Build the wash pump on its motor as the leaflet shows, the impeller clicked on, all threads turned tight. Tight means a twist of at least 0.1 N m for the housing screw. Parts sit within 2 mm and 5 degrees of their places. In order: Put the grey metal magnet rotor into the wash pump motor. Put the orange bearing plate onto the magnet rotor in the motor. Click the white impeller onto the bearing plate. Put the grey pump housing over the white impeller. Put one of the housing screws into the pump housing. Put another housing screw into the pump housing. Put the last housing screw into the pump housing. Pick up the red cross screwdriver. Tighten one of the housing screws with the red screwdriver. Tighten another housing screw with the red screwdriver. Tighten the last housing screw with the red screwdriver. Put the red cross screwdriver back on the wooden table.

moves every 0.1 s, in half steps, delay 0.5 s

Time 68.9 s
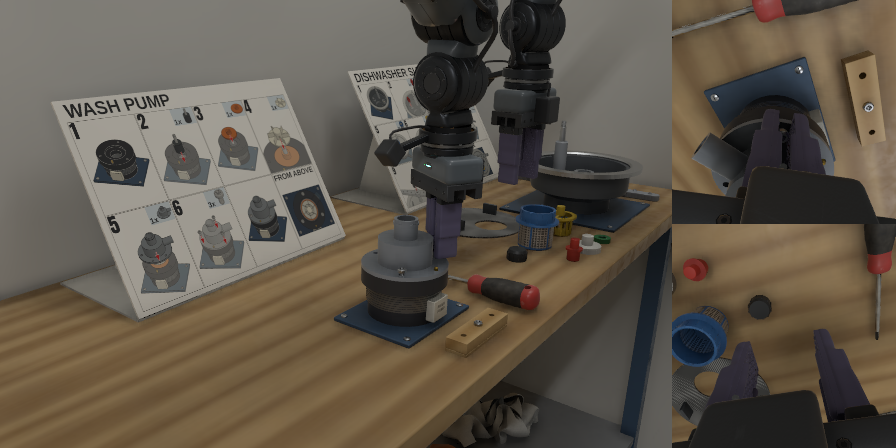C518 R569560491500600500429499430046e625454523 L536575452500600500535500406009e499466401

hold
L500500500500500500510
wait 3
L500498500
L500478500500502500500
L499456498
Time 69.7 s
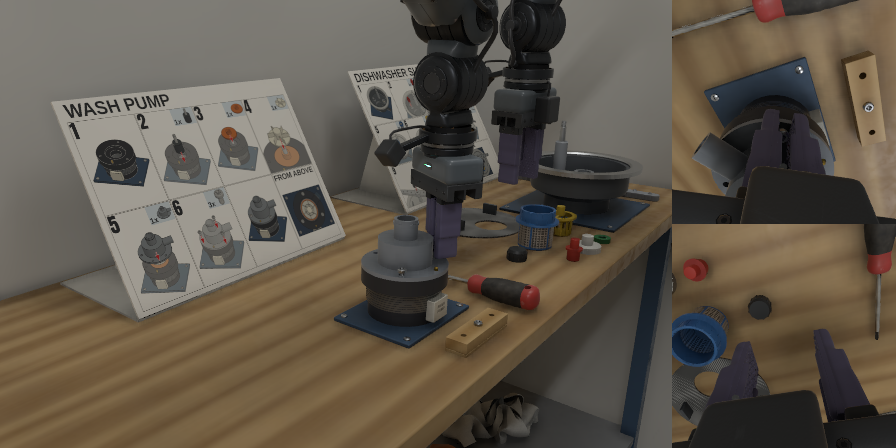C518 R569560491500600500429499430046e625454523 L536575452500600500535500406013e499466401

L501450496500504500500
L505458488498506501500
L511472474498508501500
L515490458500508500500
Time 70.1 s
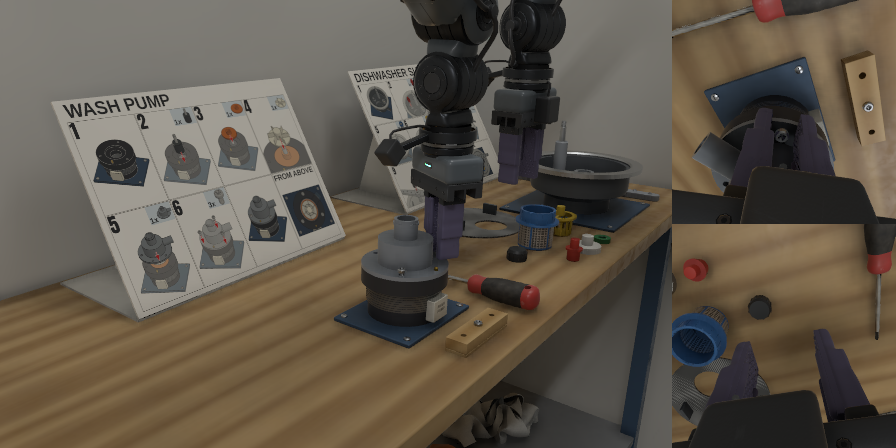C518 R570560491500600500429499430046e625454523 L536573452500600500535500406019e499465401

L522508440500510500500
L527526428500514500500e487508483
L525544435500514500500
L519560451499514498500
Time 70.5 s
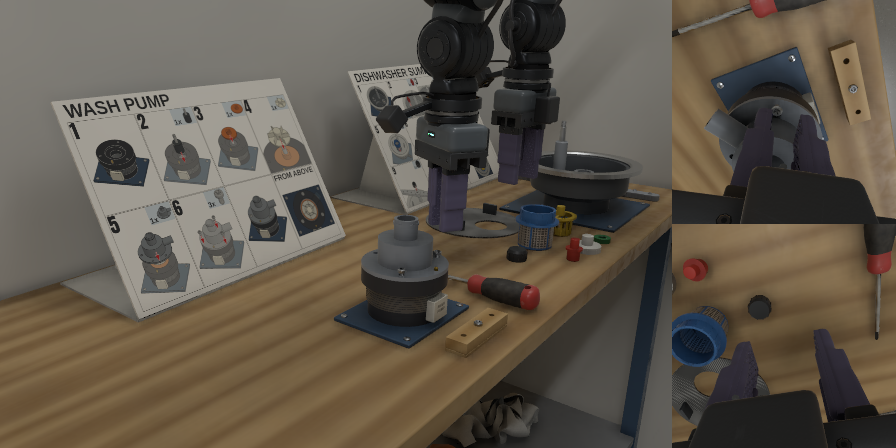C518 R570560491500600500429499430046e625454523 L537564449500600500531500405019e497459398

L511576472499514498500
L503586489500514500500
L501576498500510500500e513550515
L500554500500506500500e512532513
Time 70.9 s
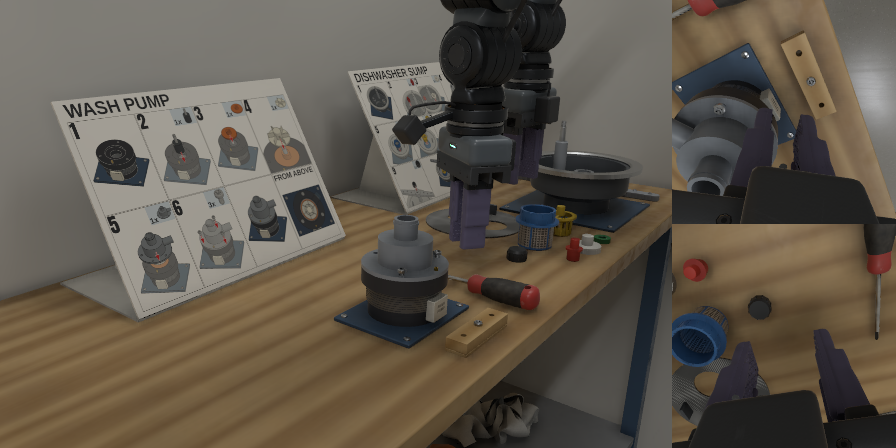C518 R569560491500600499429499430046e625454523 L542567436500600500523500403019e495460395

L498528501
hold
hold
L499502502
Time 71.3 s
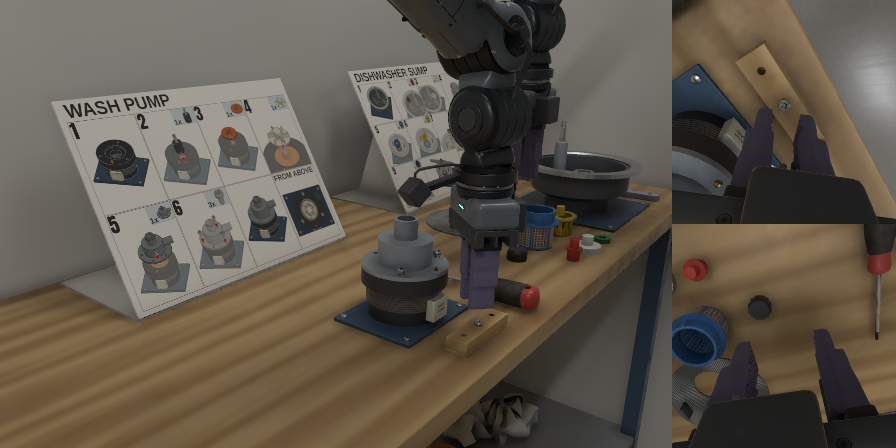C518 R569560491500600500429500430046e625454523 L544584431500600500513499401019e494471395

L497502503
hold
hold
hold
L497502503501500502481
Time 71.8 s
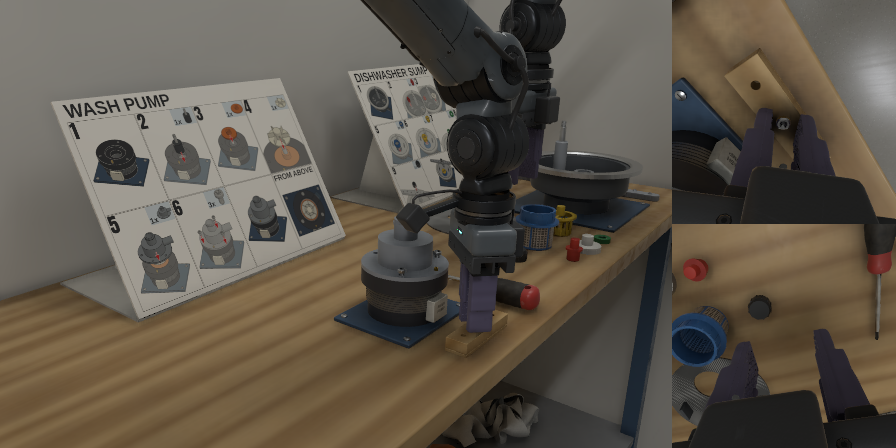C518 R569560491500600500429499430046e625454523 L544590431500600500511500401019e496475397

hold
hold
hold
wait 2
L498494501
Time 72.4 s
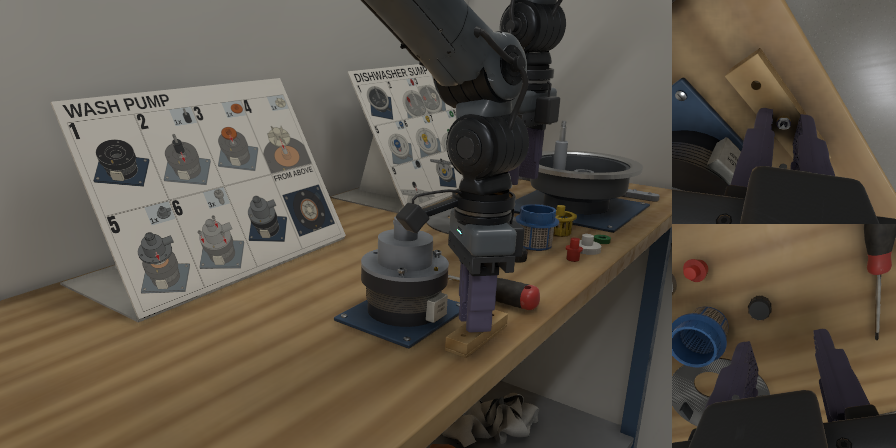C518 R570560491500600500429499430046e625454523 L543590432500600500511500401014e496475397

L498482501
L500456500500506500500
L500426500500516500500
L493408506500524500500
L482408516500530500500e498422486
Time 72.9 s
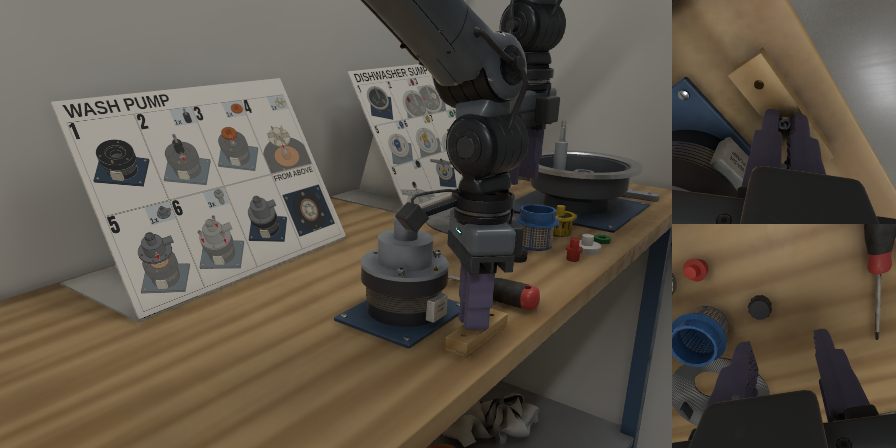C518 R570560491500600500429499430046e625454523 L543590432500600500511500401010e496475397

L466418528498534499500
L451430539498534499500
L439444550500532500500
L431458557500532500500
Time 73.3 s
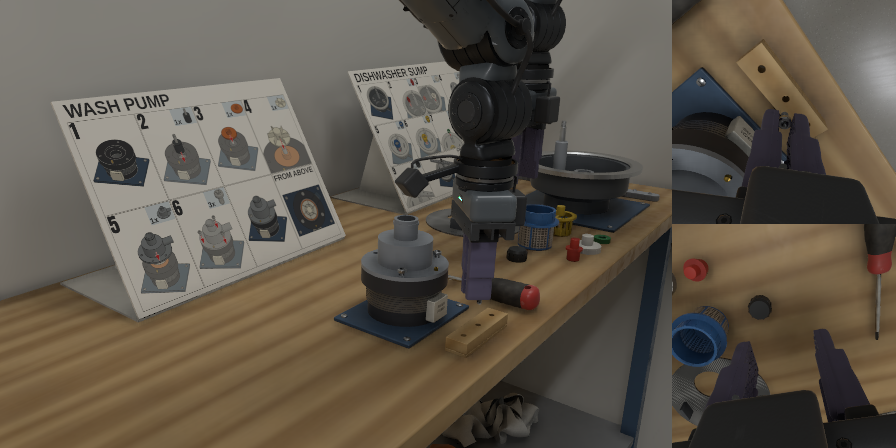C518 R570560491500600500429499430046e625454523 L543577432500600500503500400010e495468396

L429472558500532500500e509472502
L427482558502532499500
L436498552502530499500
L453518538501524502500
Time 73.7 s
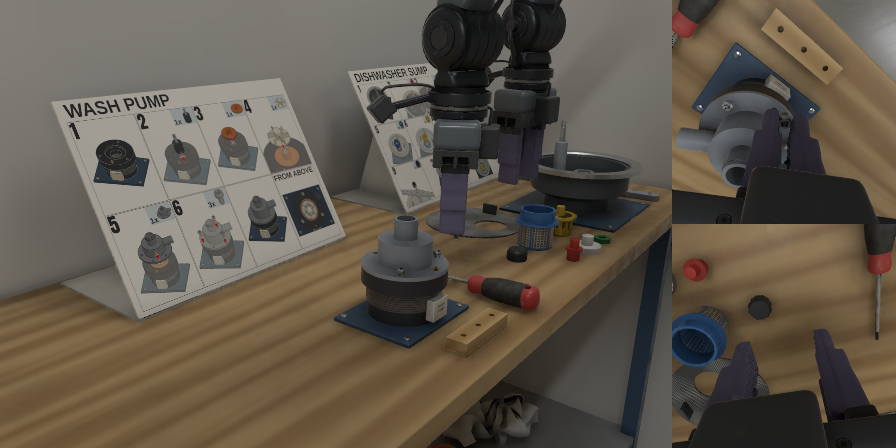C518 R569560491500600500429499430046e625454523 L534560439500600499478499402010e494453392

L474542524501522502500
L490570509500526500500
L498574501500524500500
L501554498502514501500
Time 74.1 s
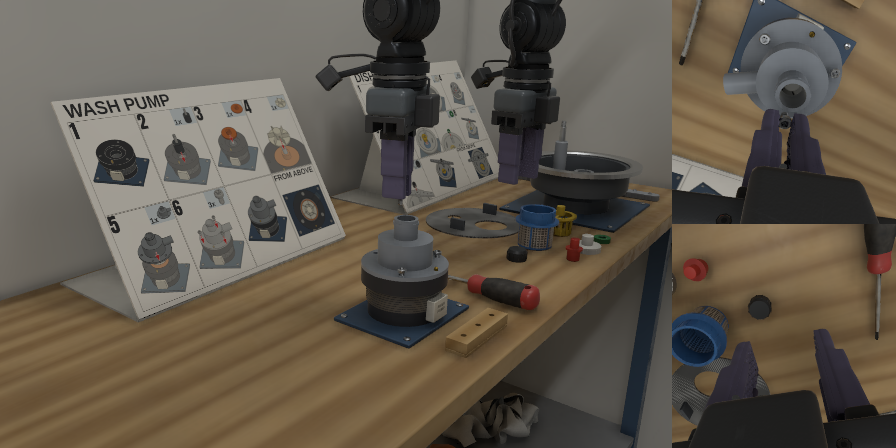C518 R569560491500600500429500430046e625454523 L519555451501600500455500411010e495447391

L500530500
L498512501
hold
hold
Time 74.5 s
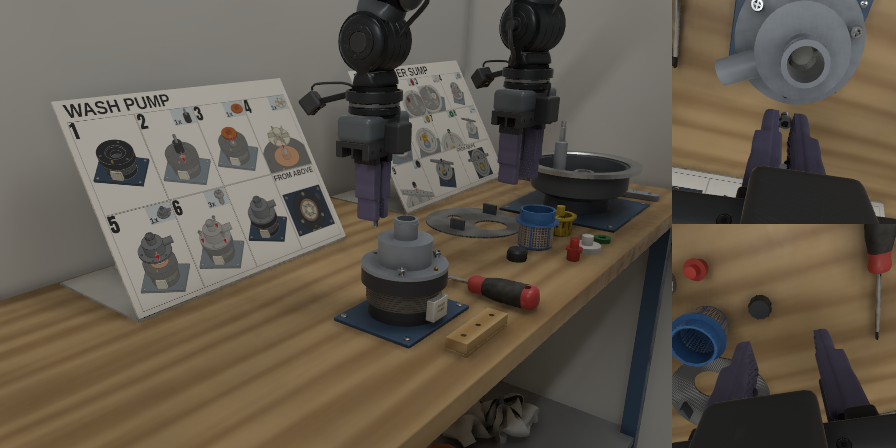C518 R569560491500600500429500430046e625454523 L514566456500600499439499421010e497453396

L502502499
L502504499
L502508499
L500510500e504502505
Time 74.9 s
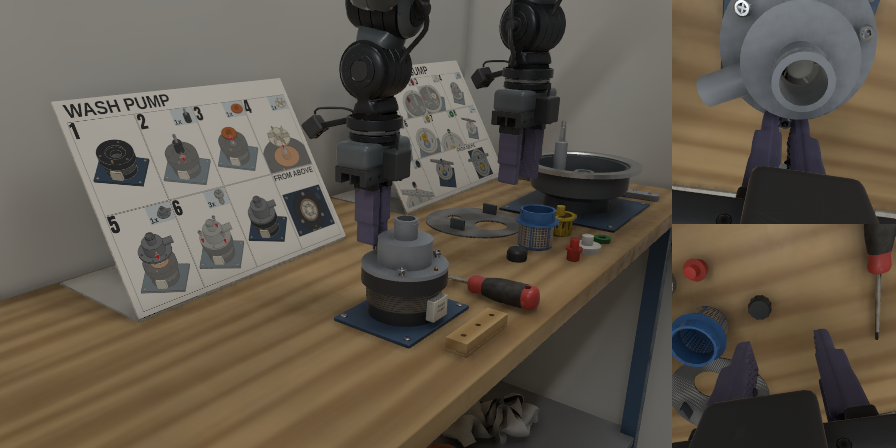C518 R569560491500600500429499430046e625454523 L514572456500600500436500423010e497458398

L500512500e504502505
L500510500
hold
hold
L500502500500500500512
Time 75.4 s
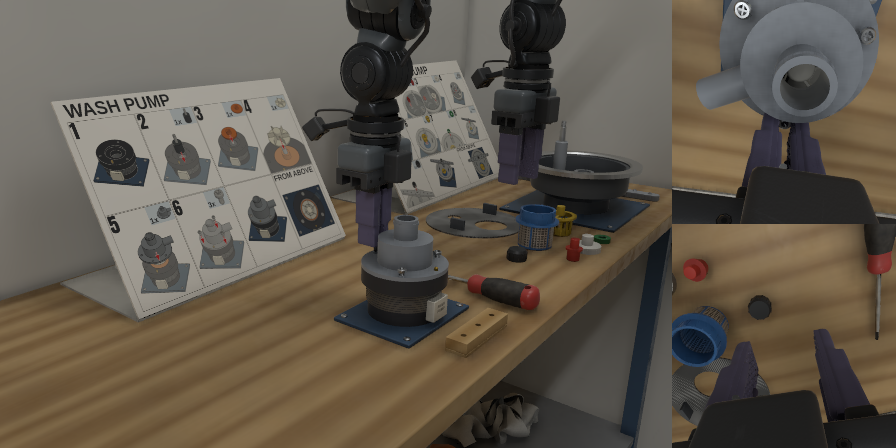C518 R569560491500600500429499430046e625454523 L514573456500600500436500423010e497458398

hold
hold
hold
hold
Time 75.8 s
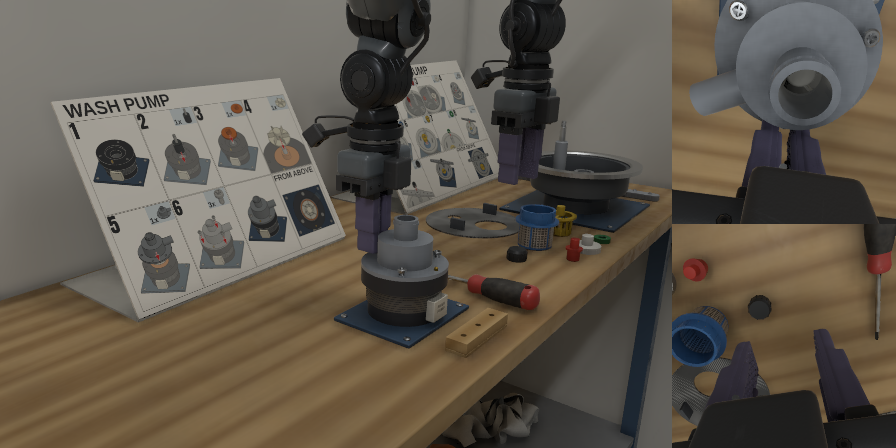C518 R569560491500600500429499430046e625454523 L514574455500600500436500423010e498459399

hold
R497500497 L500496500
R486500479 L500478500500494500500
R473502458 L500458500500486500500
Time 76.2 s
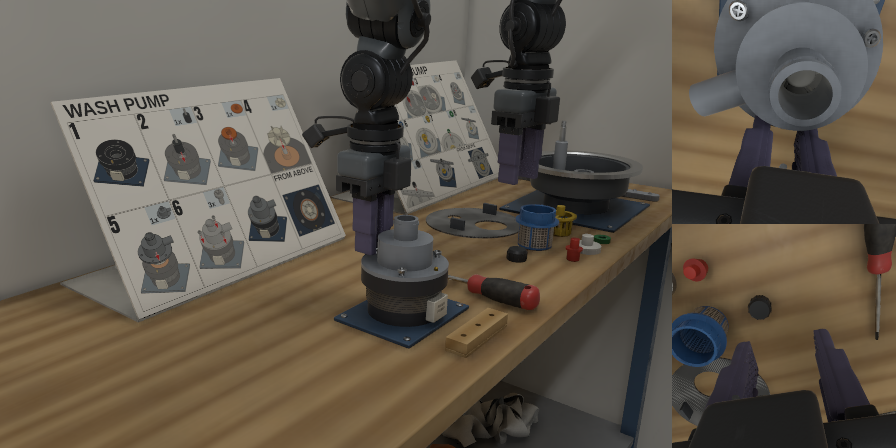C518 R570560491500600500429499430046e625454523 L514575455500600500436500423022e498459399

R459508437 L499448498500466500500
R452516426500498500500 L501446498499450498500
R450528425e409518464 L503446495499442498500
R453542430 L505446495500440500500
R463560444 L507446494498442501500e496476485
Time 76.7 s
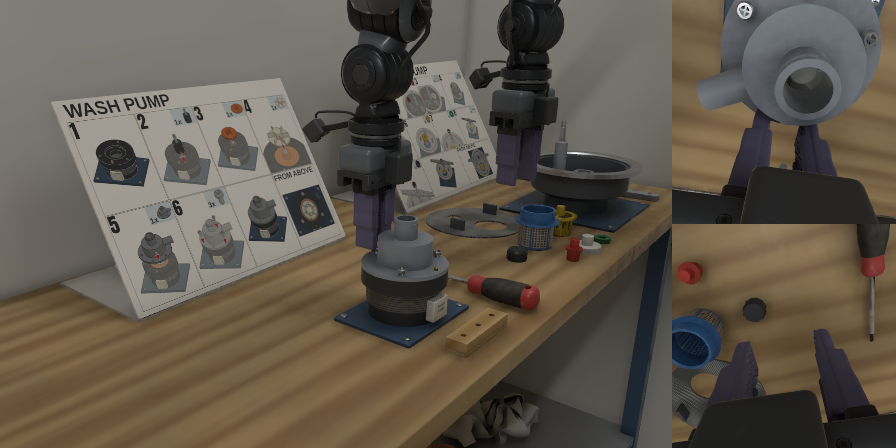C518 R568560488500600500429500430046e623454523 L514571456500600500439500421022e498458398

R474574460 L508446492498442501500
R488568479 L509448489500442500500
R495552491 L511448487500442500500
R500528500 L513450486500440500500
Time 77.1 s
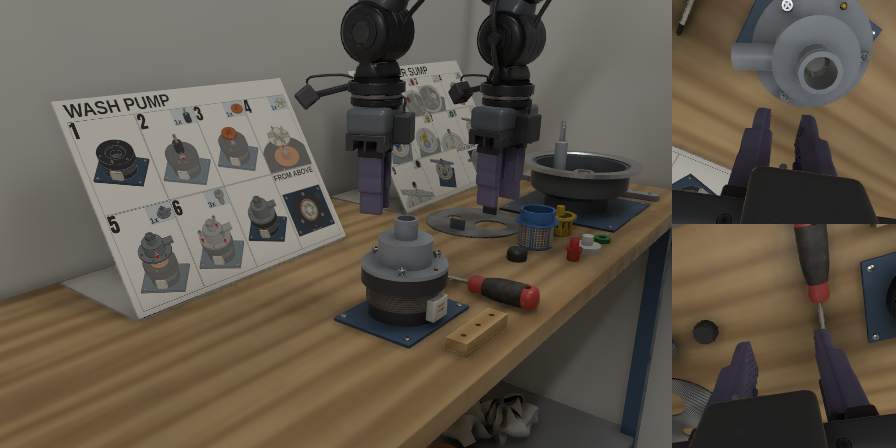C518 R557565472500600500429500429046e606457517 L514559455500600500473500404022e495453394

R501508502500498500500 L517450485500440500500e501468483
L517454481498442501500e506456484
L519458478498446499500e503466482
L517470481499458498500e501474483
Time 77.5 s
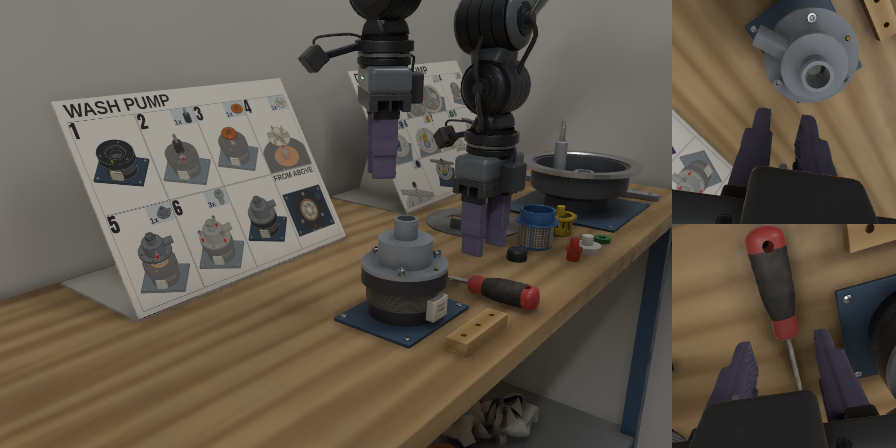C518 R552579464500600500429500429046e593468511 L516547453500600500517500401022e494449390

L512482484500472500500e505472488
R500500500 L509492489500480500500e505482495
L507498490500484500500
L506504492500488500500
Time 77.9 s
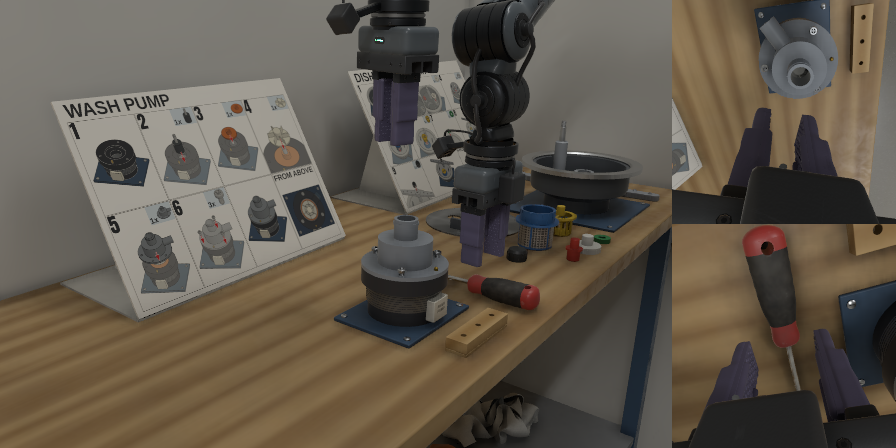C518 R552581465500600500430500429046e593470511 L520537449500600500558500418022e493442385

L503506497500492500500
hold
hold
hold
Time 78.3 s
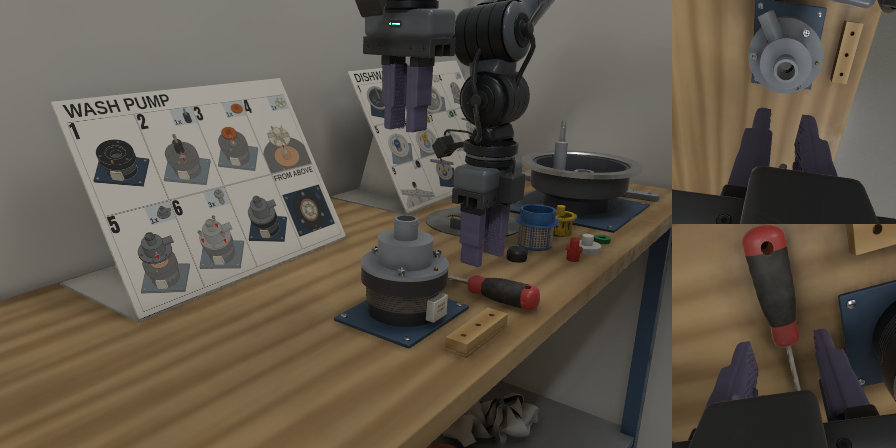C518 R552581465500600500430500429046e593470511 L523533445500600500575500434022e494437382

R500510500
R500520500
R500530500500498500500
R498534501
R500536500
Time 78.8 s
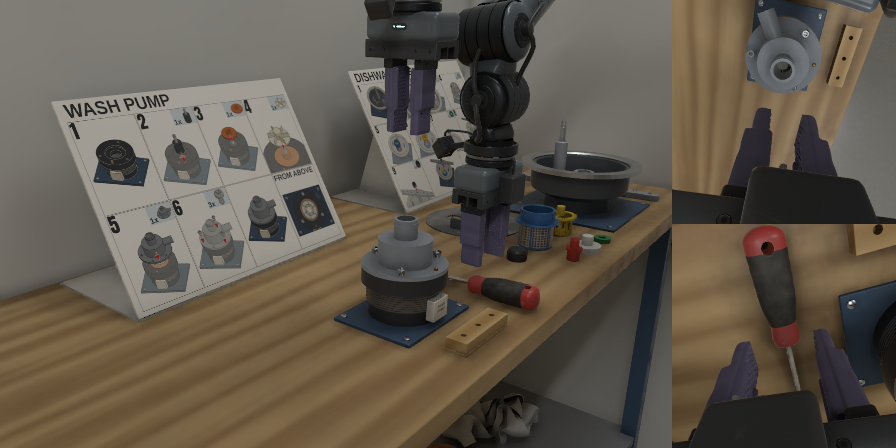C518 R552581465500600500430500429046e593470511 L523534445500600500577500436022e494438382

R500534500
R500526500
R500518500
hold
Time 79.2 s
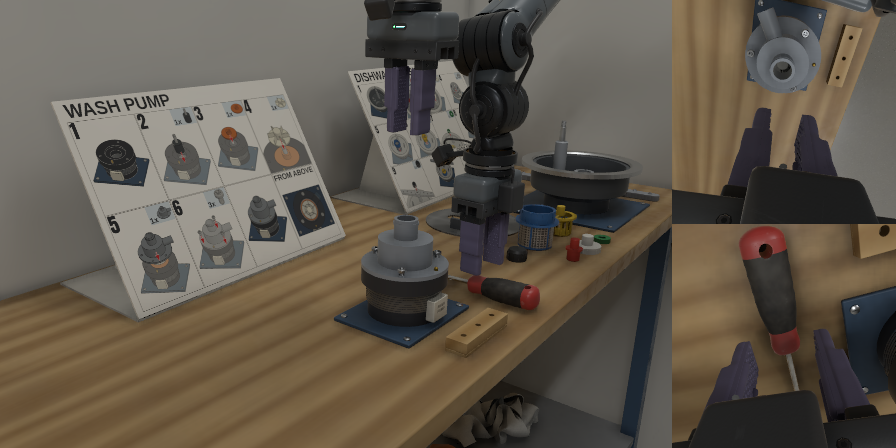C518 R552585465500600500430500428046e592473510 L523534445500600500577500436022e494438382

hold
hold
R500500500500500500460 L500500500500500500533
R500500500500500500460
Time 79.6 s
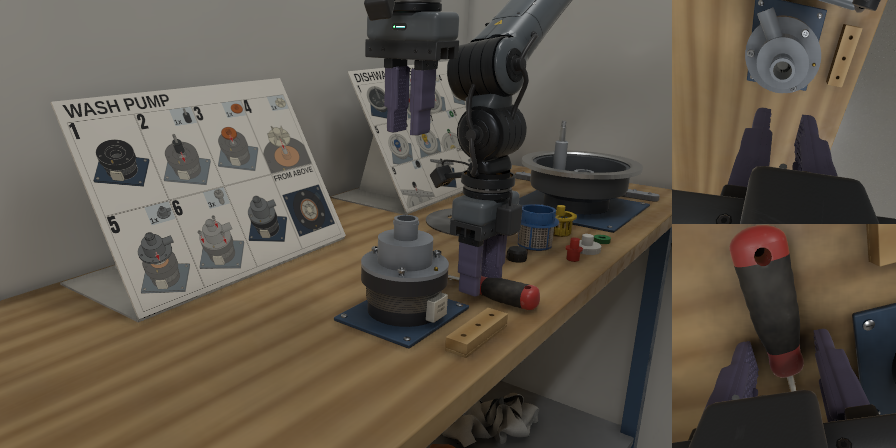C518 R552592465500600500430500428046e591478509 L523534445500600500577500436022e494438382

R500500500500500500460
hold
R500500500500500500460
R500500500500500500471
hold
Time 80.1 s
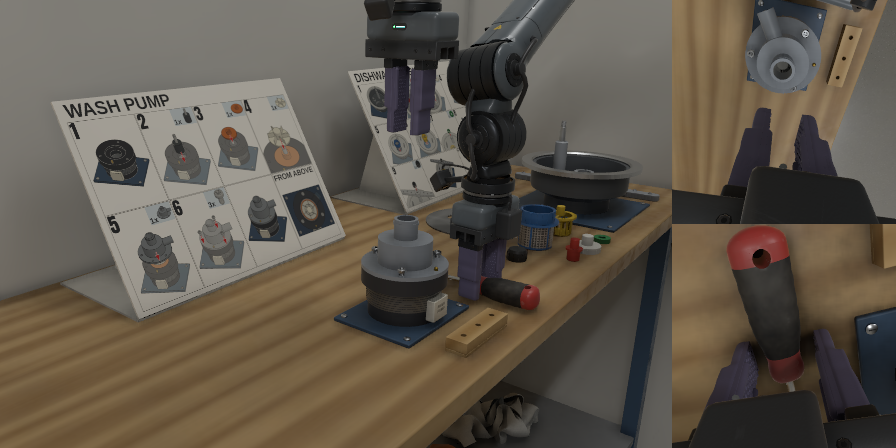C518 R552593465500600500431500428046e591479509 L523534445500600500577500436022e494438382

hold
R500490500e498486501
R500470500
R499452498487508499500
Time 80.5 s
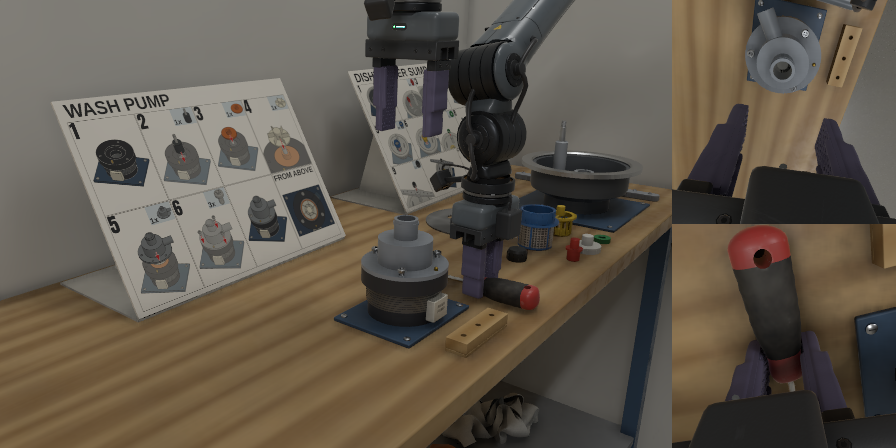C518 R552593465500600500431500428027e591479509 L523534445500600500577500436055e494438382

R498444494466524499500
R500444494451534497500
R501444496445538497500
R497444497443540497500
R496442499443542495500
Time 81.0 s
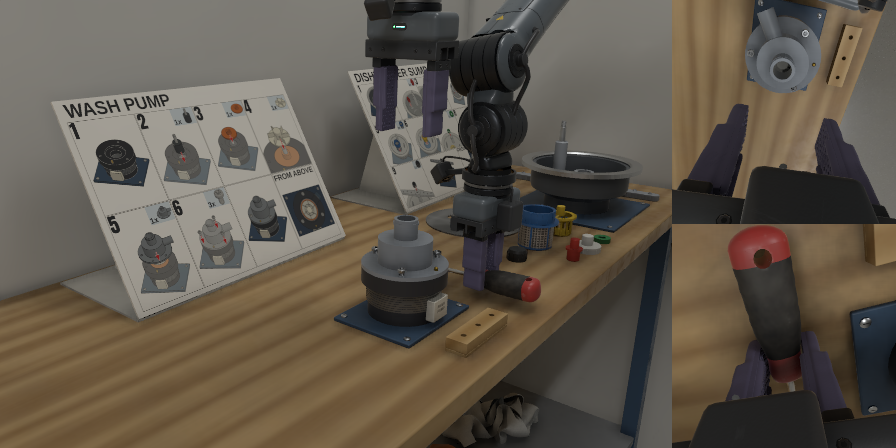C518 R552589464500600498430499429027e591476509 L523534445500600500577500436055e494438382

R496442501443542495500
R495442504443540497500
R494442508443540497500
R491442511443540497500
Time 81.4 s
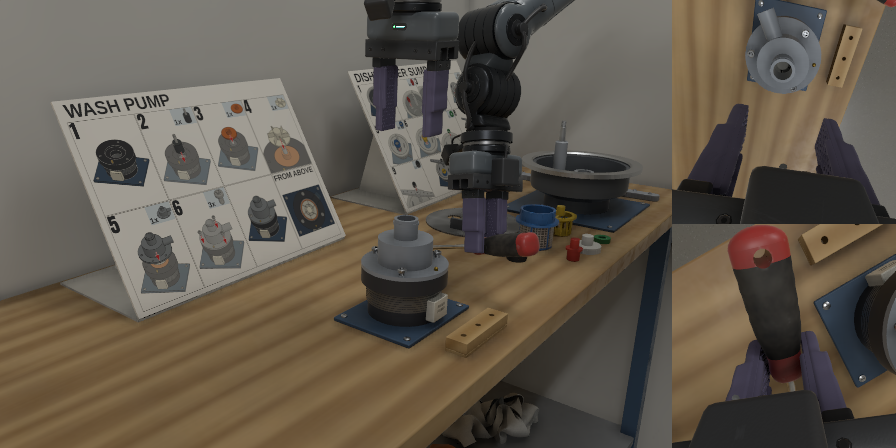C518 R552577463497593464414479453027e608474519 L523534445500600500577500436055e494438382

R489442513443540497500e579532499
R488442516441542498500e577532495
R486442518443540497500
R485444519443540497500
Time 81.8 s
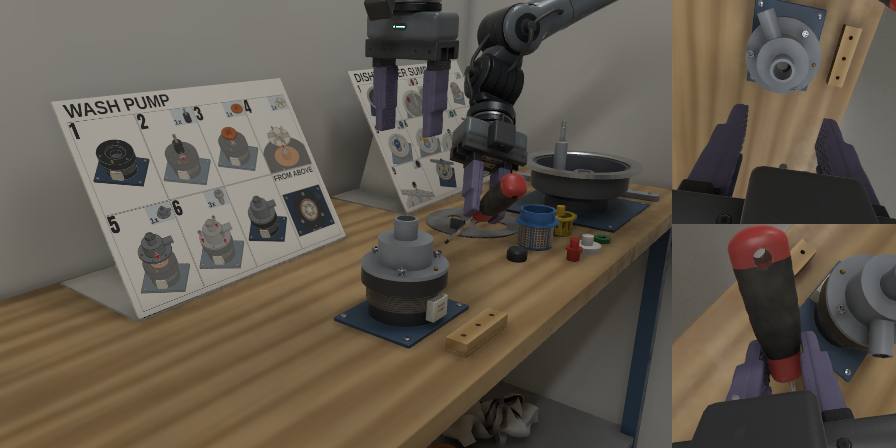C518 R551564463482570431405470493027e628479525 L523534445500600500577500436055e494438382

R479448514448538498500 L506500507
R477460507454532499500 L519500522
R479472498468524499500 L531500537
R483486492485512500500 L539500549
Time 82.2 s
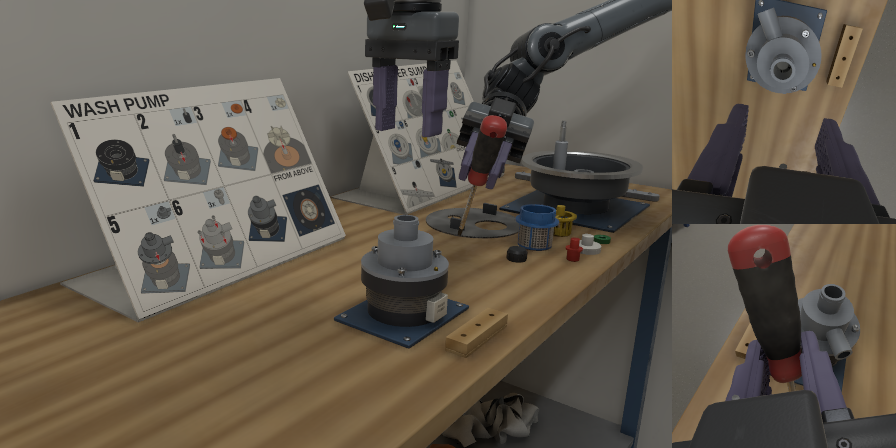C518 R548550467457533416410480539027e649488524 L523534445500600500577500436055e494438382

R490496493496504499500 L545500556
L547500557e544500558
R499500498500500500500 L547500557
L547500557500500500500
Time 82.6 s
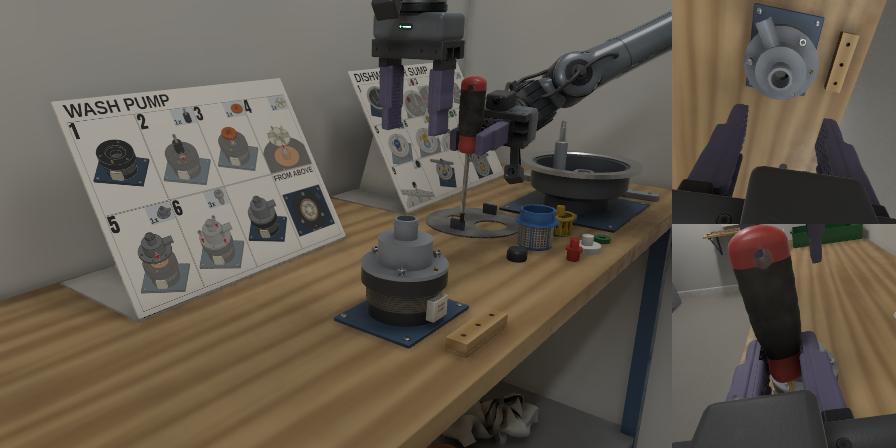C518 R544540469438507422422499563027e659496521 L527534449500600500577500436055e496439387

L541500549
L529500536
L516500520
hold
